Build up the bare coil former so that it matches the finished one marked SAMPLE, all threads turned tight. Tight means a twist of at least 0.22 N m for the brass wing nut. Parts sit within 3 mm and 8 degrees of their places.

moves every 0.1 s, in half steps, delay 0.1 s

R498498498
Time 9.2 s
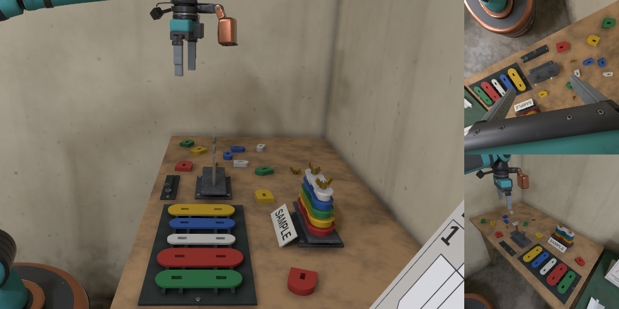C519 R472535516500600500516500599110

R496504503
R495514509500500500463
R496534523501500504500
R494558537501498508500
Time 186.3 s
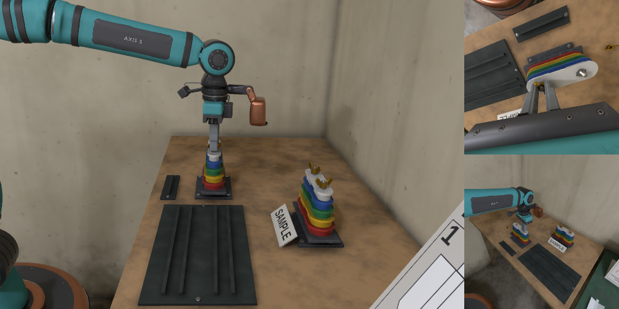C519 R492582501500600500510500599014

R498498498500516500500
hold
hold
hold
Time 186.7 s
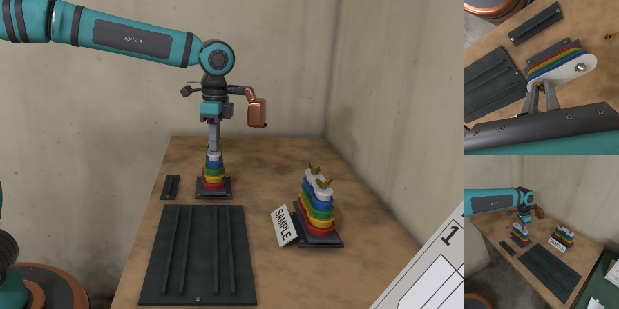C519 R492582501500600500521500598014

R498498498500504500514
hold
hold
hold
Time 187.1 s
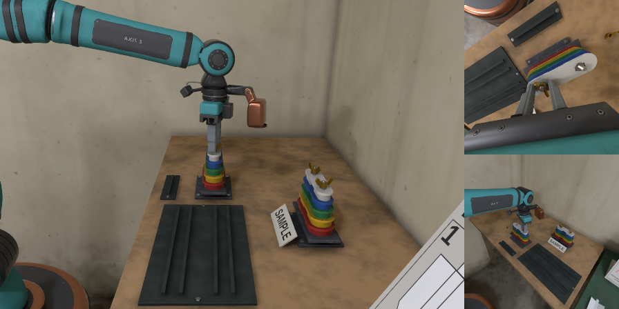C519 R492582501500600500522500597028

R498494498
R498482500500498500500
R496468501500494500500
R497446505500482500500
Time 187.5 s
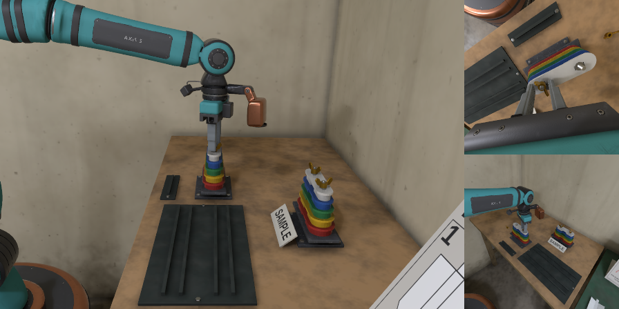C519 R492581501500600500522500598028

R497430513500468500500
R498420533500448500500
R496422557500432500500
R497448587500418500500
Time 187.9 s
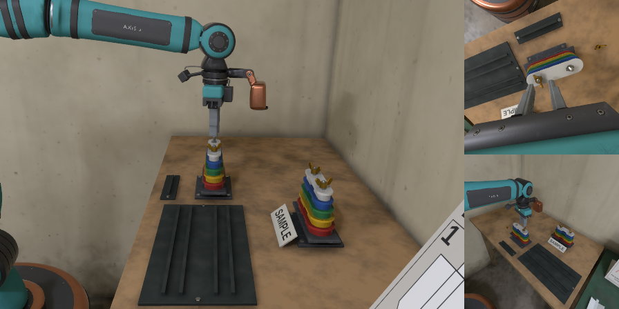C519 R492570504500600500503500600028

R496482610500410500500
R496520621500406500500
R496546623502404501500
R494564619502404501500
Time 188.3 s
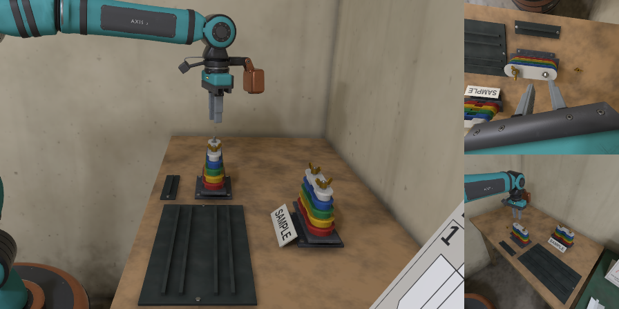C519 R491568521500600499456501590028

R495578613502404501500
R495588608502404501500
R495592603503404500500
R495594594503406500500
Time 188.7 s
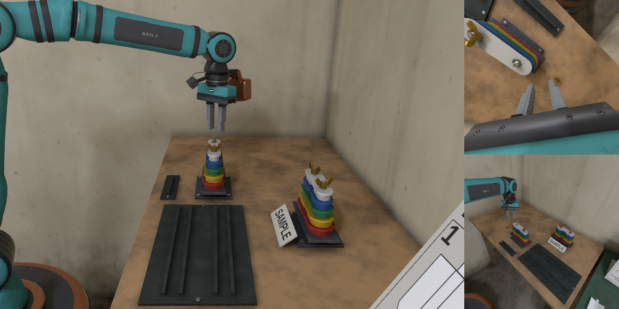C519 R491582541500600499413500549028

R495594585502410499500
R496588571502422499500
R496580557502438499500
R497566537502458500500
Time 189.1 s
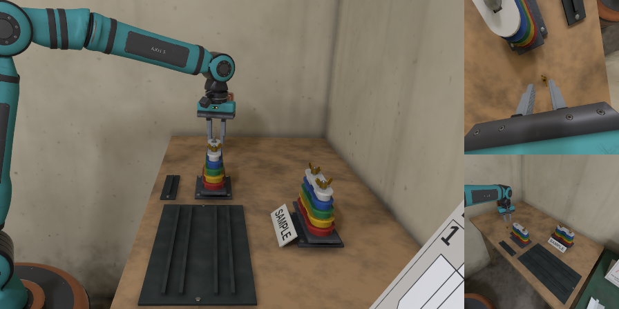C519 R491595553500600499400500510028

R497552522502474500500
R498536512
R498522504
hold
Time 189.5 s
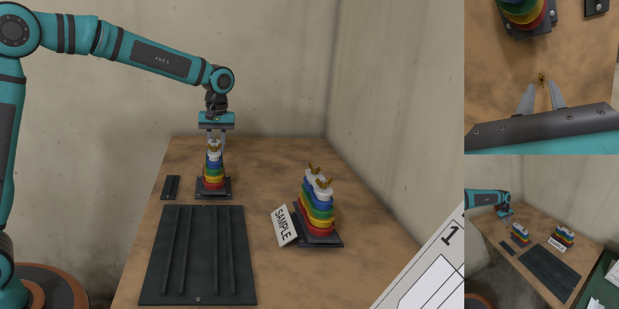C519 R491604557500600500400500495028

R498502500500500500500
hold
hold
R498498498
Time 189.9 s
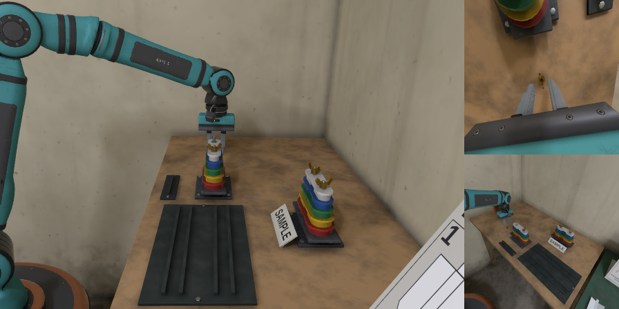C519 R491605557500600500400500495028

hold
R498500498
R498508500500502500500
R498520500
R498530500
R498536500500502500500
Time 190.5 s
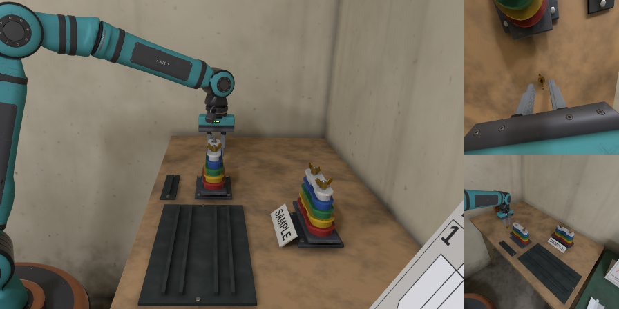C519 R491607557500600500400500495028

R498536500
R498532500
R498520498
hold
